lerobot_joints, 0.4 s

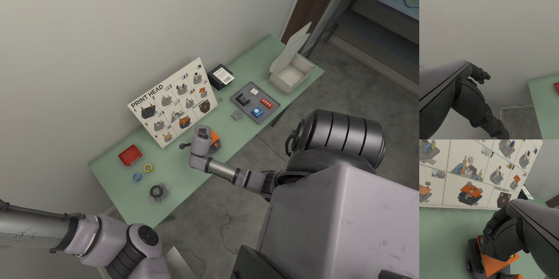R joints -11 -3 95 -38 -70 74, 366 -344 933, 0 0 -100, 41 -91 0, 16, tips 14 30 124, 22 62 125, 5 61 126, -12 42 56, -28 39 51. L joints 49 -22 96 -23 -107 -2, 607 140 1349, 0 0 -100, -100 0 0, 96, tips 15 12 123, 26 -105 124, 5 -106 125, -16 -106 122, -40 -102 103. Torso joints 756. Base. Head -66 68. Camera 183 -52 1764, 15 -34 -93, -92 -40 0
{"right_j1.pos": -11.4, "right_j2.pos": -3.0, "right_j3.pos": 95.1, "right_j4.pos": -38.3, "right_j5.pos": -70.3, "right_j6.pos": 73.6, "right_grip.pos": 17, "right_thumb_x.pos": 14.5, "right_thumb_y.pos": 30.0, "right_thumb_z.pos": 124.4, "right_index_x.pos": 21.7, "right_index_y.pos": 61.5, "right_index_z.pos": 124.9, "right_middle_x.pos": 5.0, "right_middle_y.pos": 61.4, "right_middle_z.pos": 125.5, "right_ring_x.pos": -11.7, "right_ring_y.pos": 41.8, "right_ring_z.pos": 56.2, "right_little_x.pos": -27.6, "right_little_y.pos": 39.3, "right_little_z.pos": 51.1, "left_j1.pos": 48.8, "left_j2.pos": -22.2, "left_j3.pos": 95.6, "left_j4.pos": -22.7, "left_j5.pos": -107.0, "left_j6.pos": -2.2, "left_grip.pos": 100, "left_thumb_x.pos": 15.0, "left_thumb_y.pos": 12.0, "left_thumb_z.pos": 123.1, "left_index_x.pos": 25.9, "left_index_y.pos": -105.4, "left_index_z.pos": 124.4, "left_middle_x.pos": 5.0, "left_middle_y.pos": -106.2, "left_middle_z.pos": 125.3, "left_ring_x.pos": -16.1, "left_ring_y.pos": -106.4, "left_ring_z.pos": 121.7, "left_little_x.pos": -39.7, "left_little_y.pos": -102.0, "left_little_z.pos": 103.2, "t1.pos": 756.3, "forward.pos": 0.0, "left.pos": 0.0, "turn_left.pos": 0.0, "pan.pos": -66.4, "tilt.pos": 67.9}

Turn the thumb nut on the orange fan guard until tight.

{"right_j1.pos": -15.9, "right_j2.pos": 0.7, "right_j3.pos": 101.0, "right_j4.pos": -28.6, "right_j5.pos": -60.6, "right_j6.pos": 54.3, "right_grip.pos": 28, "right_thumb_x.pos": 14.5, "right_thumb_y.pos": 23.8, "right_thumb_z.pos": 124.4, "right_index_x.pos": 22.8, "right_index_y.pos": 68.4, "right_index_z.pos": 125.0, "right_middle_x.pos": 5.0, "right_middle_y.pos": 69.3, "right_middle_z.pos": 125.7, "right_ring_x.pos": -11.7, "right_ring_y.pos": 40.8, "right_ring_z.pos": 59.1, "right_little_x.pos": -27.6, "right_little_y.pos": 38.3, "right_little_z.pos": 53.1, "left_j1.pos": 48.9, "left_j2.pos": -22.2, "left_j3.pos": 95.6, "left_j4.pos": -22.7, "left_j5.pos": -107.0, "left_j6.pos": -2.2, "left_grip.pos": 100, "left_thumb_x.pos": 15.0, "left_thumb_y.pos": 11.9, "left_thumb_z.pos": 123.1, "left_index_x.pos": 25.9, "left_index_y.pos": -105.4, "left_index_z.pos": 124.4, "left_middle_x.pos": 5.0, "left_middle_y.pos": -106.2, "left_middle_z.pos": 125.3, "left_ring_x.pos": -16.1, "left_ring_y.pos": -106.4, "left_ring_z.pos": 121.7, "left_little_x.pos": -39.7, "left_little_y.pos": -102.0, "left_little_z.pos": 103.2, "t1.pos": 756.3, "forward.pos": -0.1, "left.pos": -0.1, "turn_left.pos": 0.0, "pan.pos": -66.4, "tilt.pos": 67.9}
